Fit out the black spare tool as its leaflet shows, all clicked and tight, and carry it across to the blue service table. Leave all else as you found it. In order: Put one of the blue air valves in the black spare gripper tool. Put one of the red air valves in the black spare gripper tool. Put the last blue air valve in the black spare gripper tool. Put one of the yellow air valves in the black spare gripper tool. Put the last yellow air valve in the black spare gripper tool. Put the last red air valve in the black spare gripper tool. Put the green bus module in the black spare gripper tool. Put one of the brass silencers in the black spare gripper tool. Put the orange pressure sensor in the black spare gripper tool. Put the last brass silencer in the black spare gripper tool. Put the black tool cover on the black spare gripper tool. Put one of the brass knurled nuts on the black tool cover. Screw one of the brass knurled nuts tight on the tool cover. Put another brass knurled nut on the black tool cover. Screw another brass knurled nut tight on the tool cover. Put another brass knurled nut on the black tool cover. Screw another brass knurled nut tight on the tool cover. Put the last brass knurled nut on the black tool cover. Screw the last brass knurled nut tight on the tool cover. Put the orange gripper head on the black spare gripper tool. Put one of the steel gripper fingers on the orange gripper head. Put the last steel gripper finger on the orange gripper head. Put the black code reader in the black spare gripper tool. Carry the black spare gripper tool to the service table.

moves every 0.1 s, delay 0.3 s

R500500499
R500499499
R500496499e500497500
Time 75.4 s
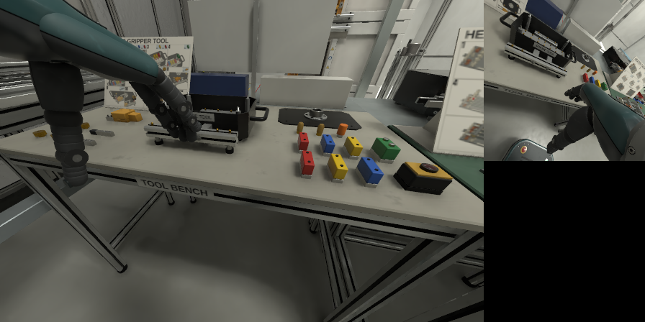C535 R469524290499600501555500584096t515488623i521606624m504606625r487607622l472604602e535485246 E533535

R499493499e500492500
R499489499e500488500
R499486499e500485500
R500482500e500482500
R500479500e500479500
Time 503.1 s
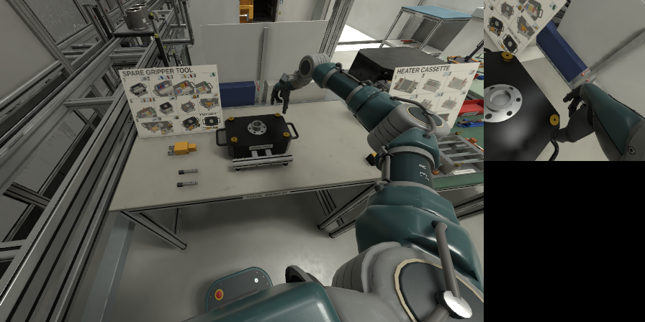C552 R542604409497600499451500587059t515501626i518594627m505557610r490540565l479539559e587560313 E483552

hold
hold
R484499494501501500500t500507501i500497501m500497500
R468499489501503500500t500513501i500492501m500491500e497497502
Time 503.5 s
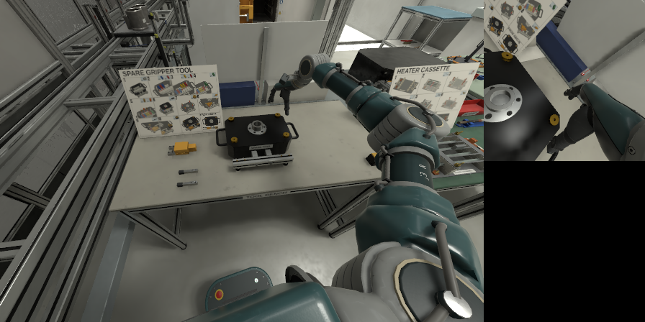C552 R542604409497600499451500587096t515488623i524605625m506605625r490540565l479539559e587560313 E483552

R453500485502504500500t500515501i500488501m500488500e493496506
R447499484502505500500t500511500i500489500m500488500
R444501482502506500500i500491499m500495500
R444500482502506500500i500497500m500495500
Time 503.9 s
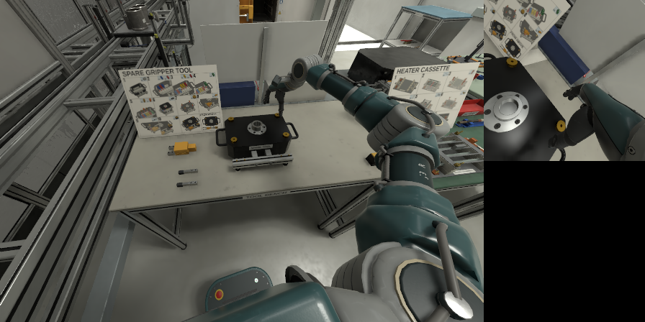C552 R534604407497600499453499588086t515498624i524599626m506600625r490540565l479539559e587559313 E483552

R445500482502506501500t500503500i500501500m500499500
R445500482501506501500t500500501i500499500m500496500e474499514
R445500482501506500500t500499500e471499514
R444500482502506500500t500499500m500498500e468500514
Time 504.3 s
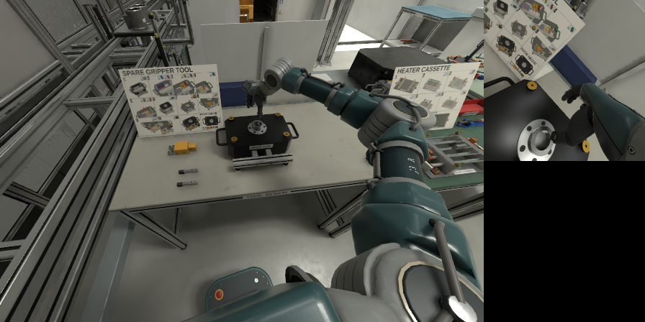C552 R512604400497600502461497592069t515506624i524589626m506591625r490540565l479539559e582558317 E483552

R445501482502506500500e466501513
R445500483502506501500e462500513
R445499482502506501500
R445500482502506500500
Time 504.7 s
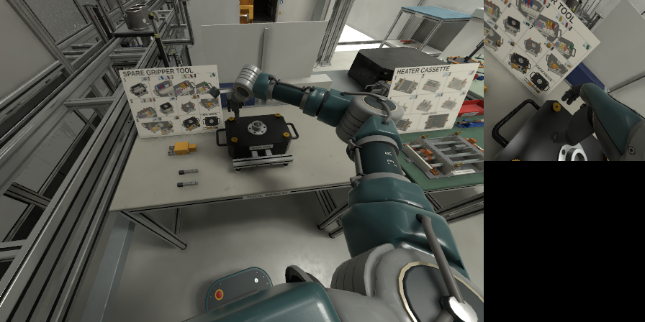C552 R489605394496600505469494595067t515506624i524588625m506588625r490540565l479539559e571559322 E483552

R445499482502505500500
R444500483502505500500e451502505
R445500483502506500500e449499502
R445501483502506500500e447498499
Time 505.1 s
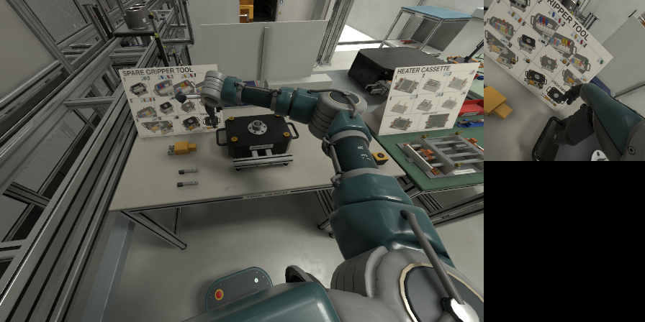C552 R467604387496600507477492597067t515506624i524588625m506588625r490540565l479539559e555558327 E483552

R447508482502506501500
R451517484502506501500
R464530488
R477540492501502500500
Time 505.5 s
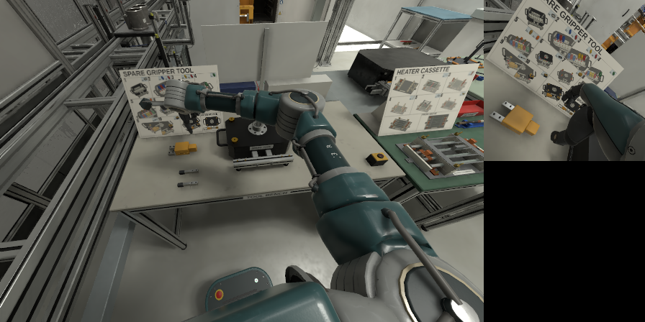C552 R445605381497599510485490598067t515506624i524588625m506588625r490540565l479539559e534559328 E483552

R491539495e485518494
R497529497
R501515499
R500508498
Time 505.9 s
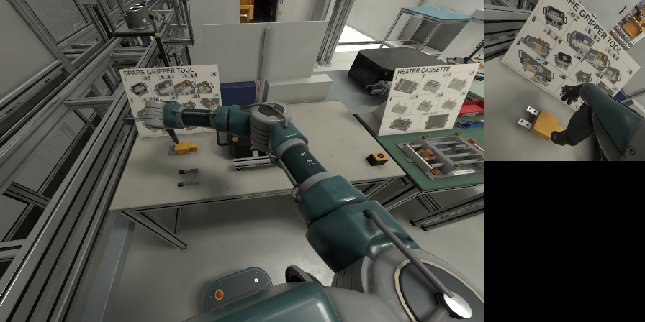C552 R432618377497599511490489599067t515506624i524588625m506588625r490540565l479539559e518565325 E483552

R500501499
hold
hold
hold
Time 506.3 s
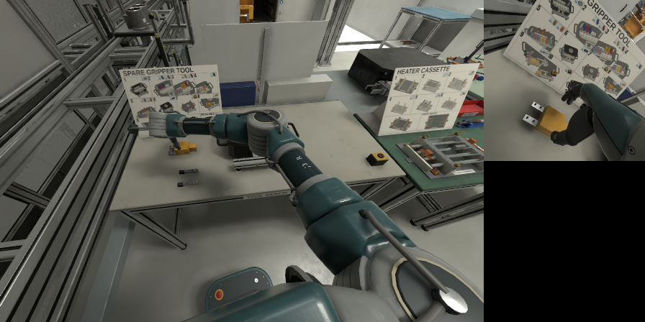C552 R432625377496599511490489599067t515506624i524588625m506588625r490540565l479539559e517569324 E483552

hold
R500500499
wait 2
R501510498500499500500
R501520497t500502500i500497500m500497500
R501524497t500505500i500495500m500495500
R500519497i500495500m500495500
R500512498t500504500i500495500m500495500
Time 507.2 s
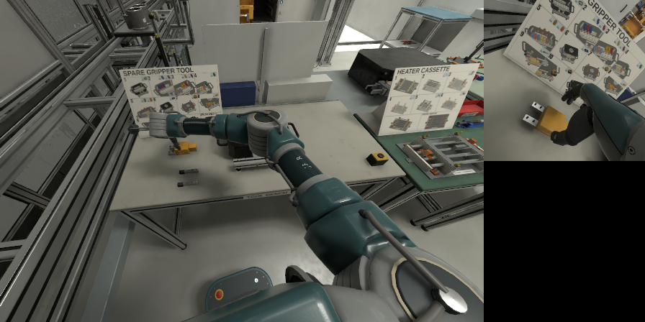C552 R432626377496599511490489599067t515506624i524588625m506588625r490540565l479539559e517569324 E483552

R500505498t500504500i500495500m500495500
Rt500504500i500495500m500495500
R500500499t500504500i500495500m500495500
Rt500504500i500499500m500498500
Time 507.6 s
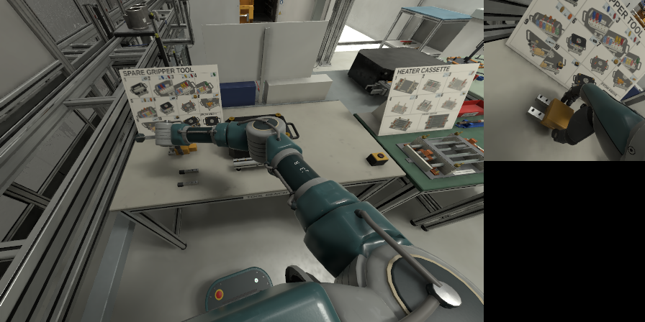C552 R433634376496599511489489599057t515510624i524582625m506582625r490540565l479539559e517574323 E483552

Rt500504500i500498500
R499500498t501514498i499495499m500494498r500501498l500500498
Rt501522496i499490498m500490497r500500497
Rt502523496i499489498m500489497r500500497l501500497
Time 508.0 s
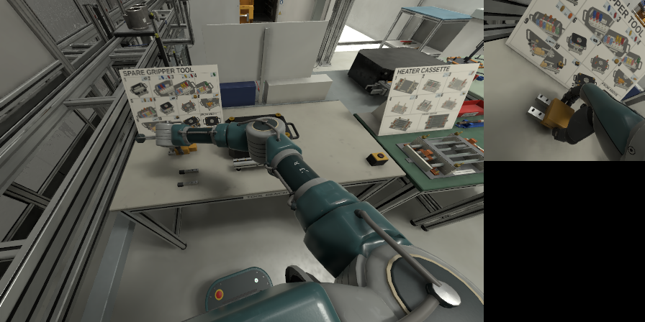C552 R433634377496599511489489599049t515513625i524578625m506578626r490540565l479539559e517574323 E483552

R500500499t502524495i499487498m500487497r500500497
Rr500500497l501501498
Rr500500497l500500498
Rr500501497l500500498
R500501499
Rm499488497r500501498l500501498
hold
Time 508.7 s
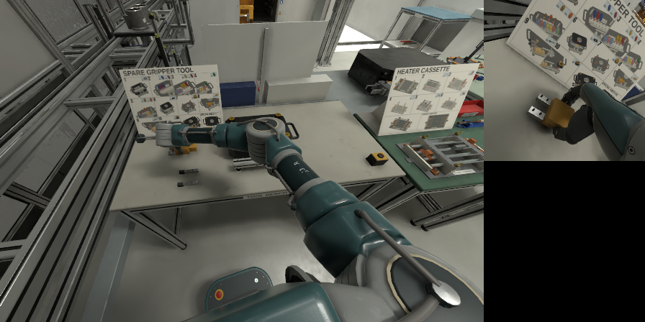C552 R433635376496599511489489599047t515515624i523577625m507577625r490540560l479540555e517574323 E483552

hold
R500500499r500501499l500501499
R500499499
R500498499
R500495499i499488498r499501499l500501499
R499485499
R500472498e504485504
R506459495e510476508
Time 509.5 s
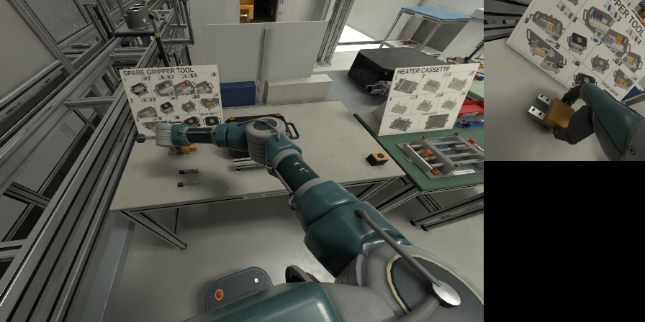C552 R433634376496599511489489599047t515515624i523577625m506577625r490542557l478541552e517574323 E483552

R514453490e520476509
R526462480e533483509
R537477472e542490508
R545491468e549498505
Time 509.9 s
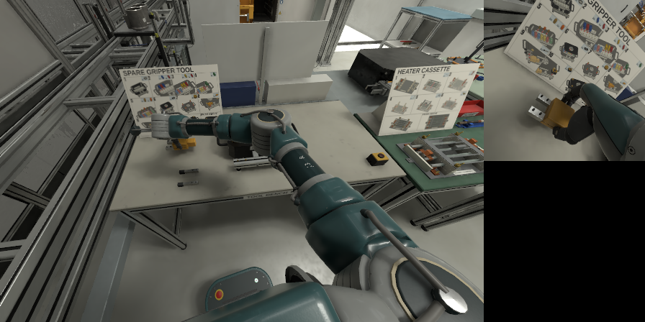C552 R434623375496599511489489599047t515515624i523577625m506577625r490542556l478542551e519569324 E483552

R546497468e549500502
R547500468e548501499
R547500470e547499497
R550499475e549497494
